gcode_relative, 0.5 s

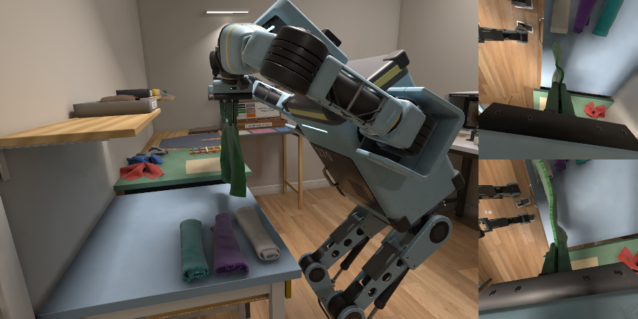R 425 -207 1050, 1 12 -99, 100 0 1, 4. L 428 -42 1063, 1 -25 -97, 100 -6 3, 3. Base. Camera 571 801 1162, -18 -95 -25, -98 20 -5

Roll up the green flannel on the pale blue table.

T1 G91 G1 X-1.2 Y-1.8 Z5.4 A-2.3 B-0.1 C-0.1 S5.7
T2 G91 G1 X-1.1 Y0.5 Z-2.4 A0.0 B1.1 C2.5 S0.0
